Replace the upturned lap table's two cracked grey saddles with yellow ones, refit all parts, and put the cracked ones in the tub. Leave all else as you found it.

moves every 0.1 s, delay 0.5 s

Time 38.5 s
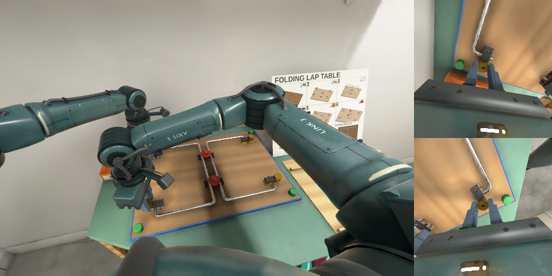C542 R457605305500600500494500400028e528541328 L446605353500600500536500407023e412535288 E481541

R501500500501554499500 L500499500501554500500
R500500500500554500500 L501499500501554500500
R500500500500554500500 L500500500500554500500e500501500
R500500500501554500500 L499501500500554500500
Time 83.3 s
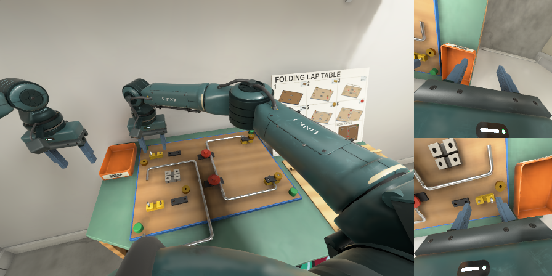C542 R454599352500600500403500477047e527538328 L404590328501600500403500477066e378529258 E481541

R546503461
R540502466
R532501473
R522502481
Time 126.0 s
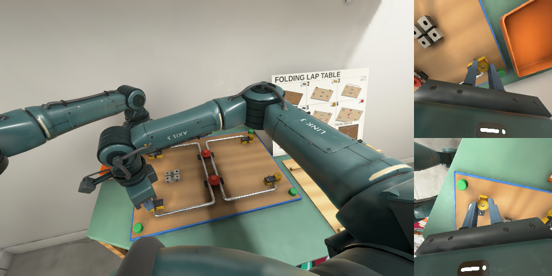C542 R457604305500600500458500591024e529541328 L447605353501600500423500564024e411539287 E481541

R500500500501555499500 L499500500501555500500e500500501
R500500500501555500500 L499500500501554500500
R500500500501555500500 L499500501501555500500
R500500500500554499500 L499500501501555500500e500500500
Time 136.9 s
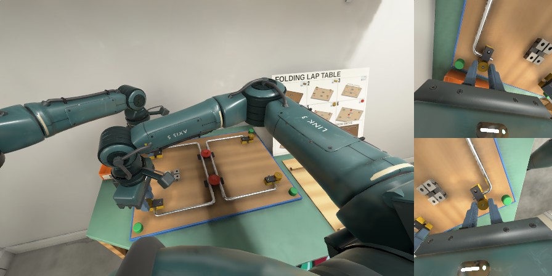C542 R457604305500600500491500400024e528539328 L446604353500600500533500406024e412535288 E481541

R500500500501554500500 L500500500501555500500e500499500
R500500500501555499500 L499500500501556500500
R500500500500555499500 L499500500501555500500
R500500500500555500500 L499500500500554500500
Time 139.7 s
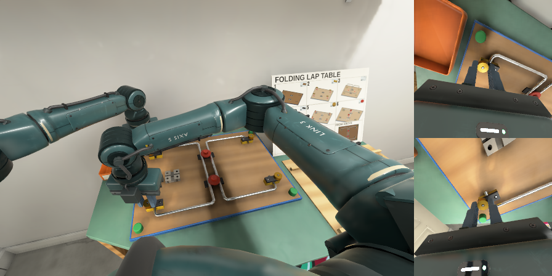C542 R457605305500600500600500498023e529543328 L446605354500600500592500540024e411540287 E481541

hold
hold
L499500500500514500500
L499500500500527500500
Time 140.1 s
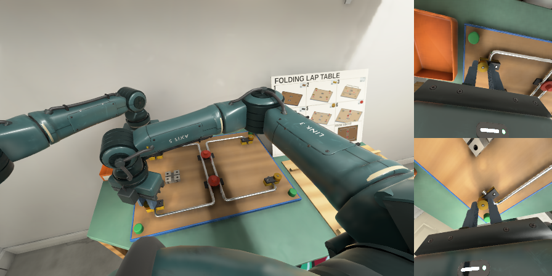C542 R457605305499600500596501473023e529544328 L446606354501600500599499515023e411541287 E481541

L499500499500520500500
L499500499500508500500
hold
hold
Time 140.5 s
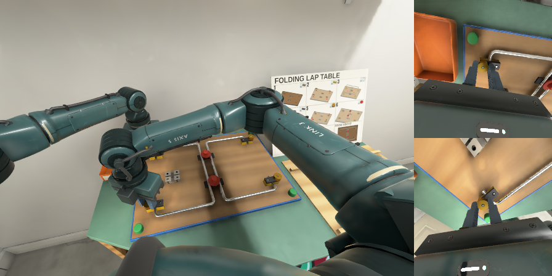C542 R457605305500600500596500472023e528544328 L446606354500600500599500511023e411541287 E481541

R500500500500500500515 L499500500500500501514
R500500500500500500513 L499500500500500501513
hold
hold
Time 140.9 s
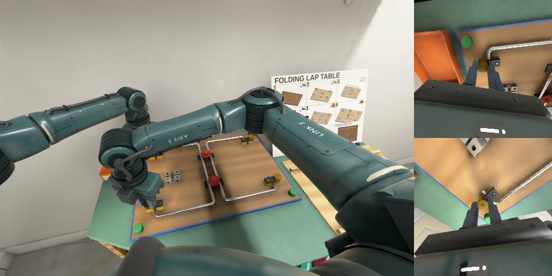C542 R457605305500600500596500472023e528544328 L447606354501600500599500488023e411542287 E481541

L501500500
hold
hold
hold
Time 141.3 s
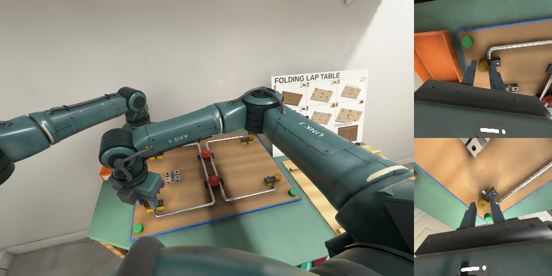C542 R457605305500600500596500472036e529544328 L446606354500600500599500488036e411541287 E481541

R500494500
R502488500500498500500
R506485502500490500500
R511486504500481500500 L500499500
R518490506499471500500 L500494500
R524494508499462500500 L501488499500498500526
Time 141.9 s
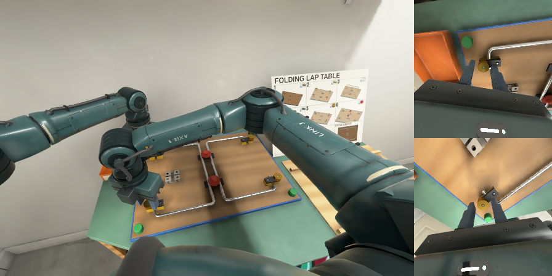C542 R457605305500600500596500472036e529544328 L446606353500600500599500488036e411541287 E481541

R528497509500456500500 L504485496500490500500
R528497510500454500500 L508486492499481500500
R528497510499453500500 L512492488499470499500e496492499
R528497509499454500500 L516498485500461500500e496494498
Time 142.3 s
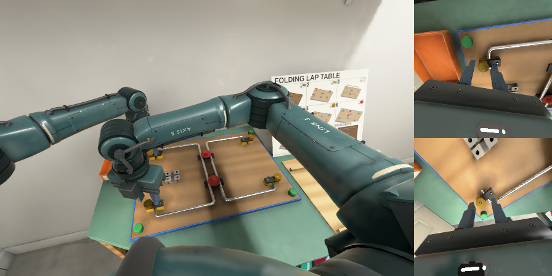C542 R461599306500600500600500492036e534540330 L446605353500600500599500488036e411541287 E481541

R529497509500453500500 L518501482500456500500e496497498
R528497510500453500500 L520501481499454500500e498499499
R528496510500453500500 L520500481499452500500e500498500
R528496510499454500500 L520500482499453500500e502497501
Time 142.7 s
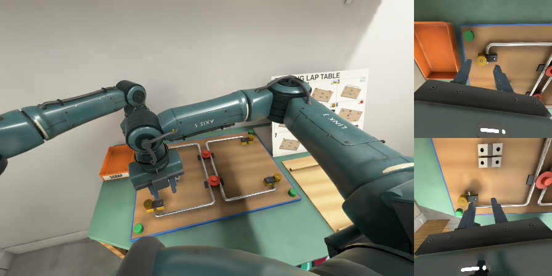C542 R473597310500600500583500556036e547539332 L449599351500600500600500509059e409538287 E481541

R528497510499454500500 L520501481499453500500e502496501
R528497509500453500500 L520501481499453500500
R528497509500453500500 L518500483499458500500
R529497510500453500500 L515501486500464500500
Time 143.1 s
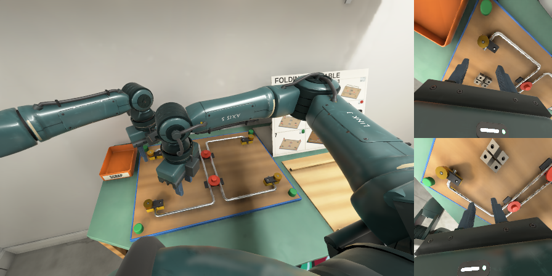C542 R485596315500600500526500596036e561538332 L457600343500600500572500569062e408537286 E481541

R528497510499454500500 L510500491500475500500
R528497509499454500500e527497488 L506500494499485499500
R528497509500453500500e526496487 L503500497499493499500
R527497509500455500500e525497486
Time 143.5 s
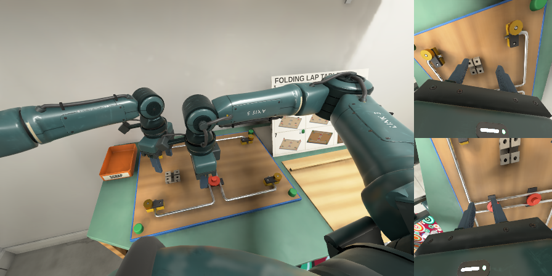C542 R498595319500600500457500590036e574537329 L466600335500600500510500599062e409536287 E481541

R524497508500459500500e522500487
R520497507500466500500e519500488
R514498505500476500500e511498492
R508499503499485500500
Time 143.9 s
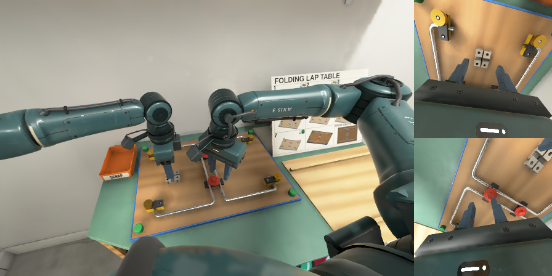C542 R510594323500600500409500541036e587537323 L470600331500600500477500597062e410536287 E481541

R504500501500493500500
R501501500
R500500500
hold
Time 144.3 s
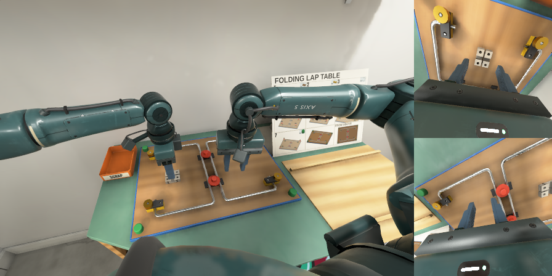C542 R520591327500600500401500486036e596535318 L470599331500600500477500597062e409535287 E481541

hold
L500506500
L500512500
L500520500500500501500
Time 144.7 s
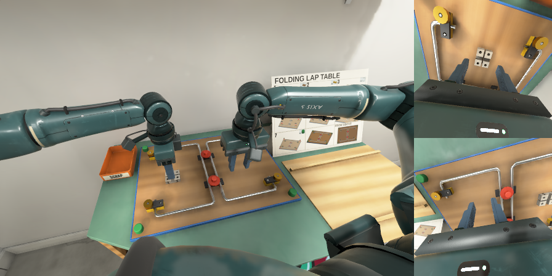C542 R522592327500600500403500476036e597536318 L470600331501600500477500597062e409536287 E481541

L500525500e503511501
L500522500e501508500
L500514499500500500470
L500507500
L500502500
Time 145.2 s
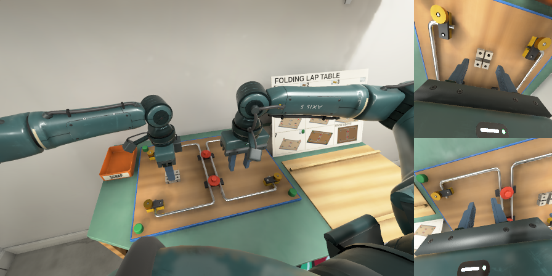C542 R522592327500600500403500477036e597536318 L470604331500600500477500597062e410538287 E481541

hold
hold
hold
L500494500
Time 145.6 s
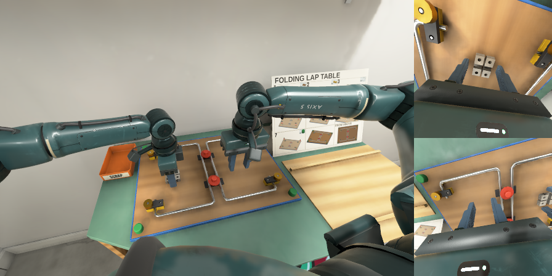C542 R522591327500600500403500477036e597536317 L470611331500600500477500597054e411541287 E481541

L500486500
L497475501500500500506
L492470503
L480477507
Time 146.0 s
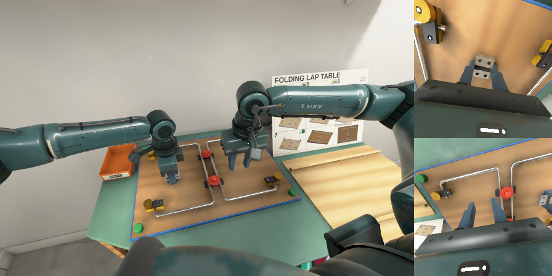C542 R522591327500600500403500477036e597536318 L470612331500600500477500597036e411541287 E481541

L466487511
L451493516e478494487
L442496519501501500500e476495485
L438496520e477499484
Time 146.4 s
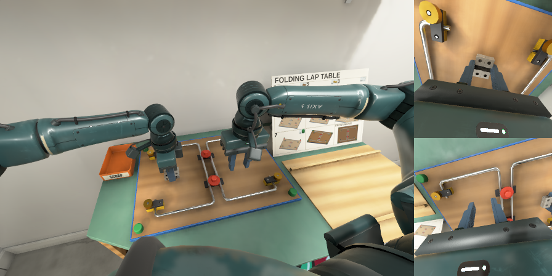C542 R522591327500600500403500477036e597536317 L469604332500600500477500597036e409537287 E481541

L437496520e482500487
L445497518500501500500e489501492
L454497516
L469499510
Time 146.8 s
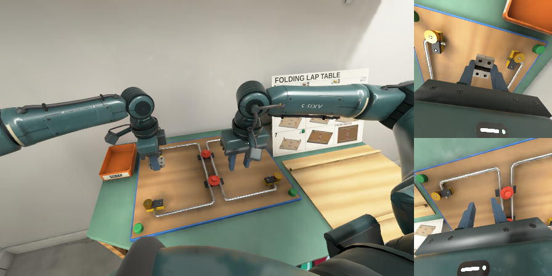C542 R522591327500600500403500477036e597535317 L452598337500600500477500597036e400534281 E481541

L481499506
L491500503
hold
hold
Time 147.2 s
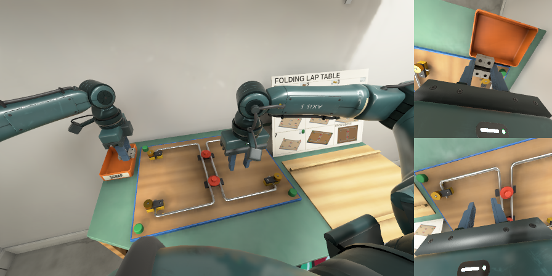C542 R522592327500600500403500477036e597536318 L426597345500600500479500598036e394535277 E481541

hold
hold
L499504500
L498510501
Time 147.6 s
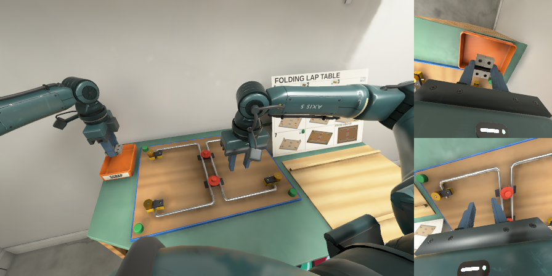C542 R522592327500600500403500477036e597536318 L419596348500600500479500598036e394535277 E481541

L496520502
L495528503500501500500
L497530502
L499526501
L500519500e502506501
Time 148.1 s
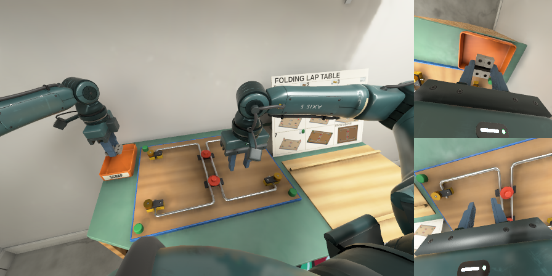C542 R522592327500600500403500477036e597536318 L419598348500600500479500598036e394536277 E481541

L500512500500500500514
L500505500500500500513
hold
hold
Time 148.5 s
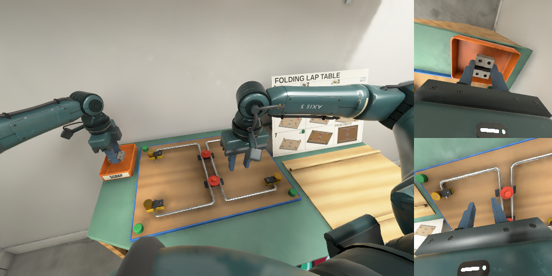C542 R522592327500600500403500477036e597536317 L417609349500600500480500598036e395543278 E481541

hold
hold
hold
hold
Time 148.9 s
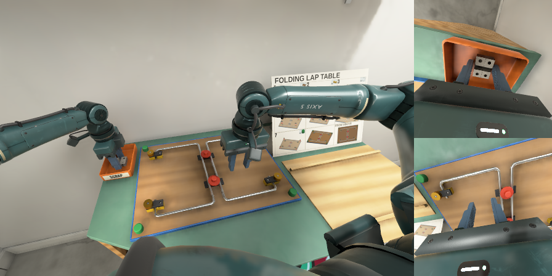C542 R522592327500600500403500477036e597536317 L417614349500600500480500598050e396544278 E481541

L500495500
L500488500
L500477500
L498469498
L493465490
L489465481
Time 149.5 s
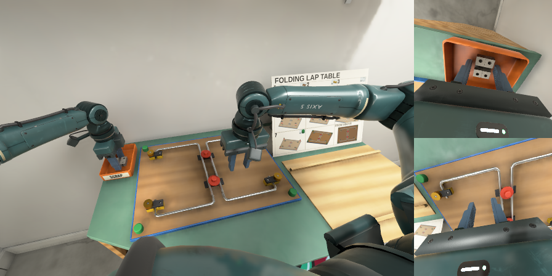C542 R522592327500600500403500477036e597536317 L417613349500600500480500598049e396543278 E481541

L486470477e478481477
L485476477500500500500
L489484483
L493490490
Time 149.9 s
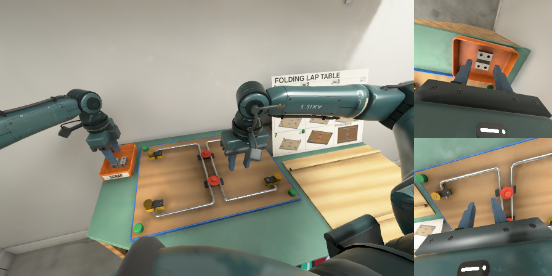C542 R522592327500600500403500477036e597536317 L416601347500600500480500598049e392537275 E481541

L497496495
hold
hold
hold
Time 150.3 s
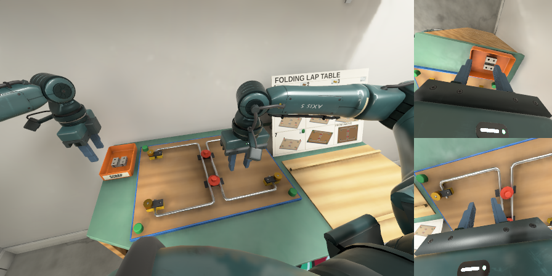C542 R522591327500600500403500477036e597536318 L410590338500600501480499598049e384531267 E481541

hold
hold
hold
hold
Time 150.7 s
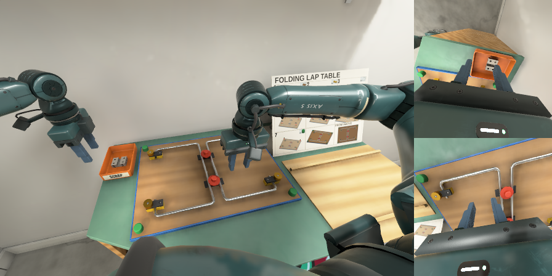C542 R522591327500600500403500477036e597536318 L409588336500600500480500598049e383531266 E481541

hold
hold
hold
hold
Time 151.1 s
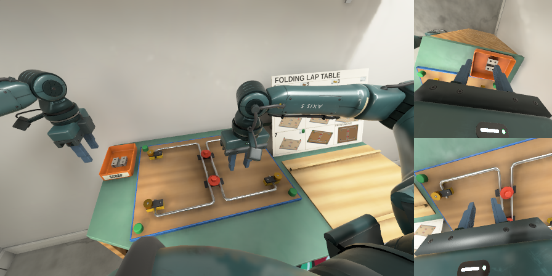C542 R522591327500600500403500477036e597536318 L409588336500600500480500598049e383531266 E481541

hold
hold
hold
hold
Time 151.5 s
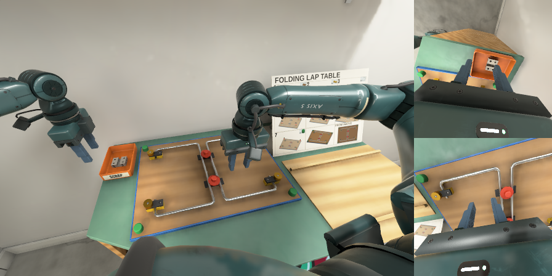C542 R522591327500600500403500477036e597536318 L409589336500600500480500598049e383531266 E481541

done
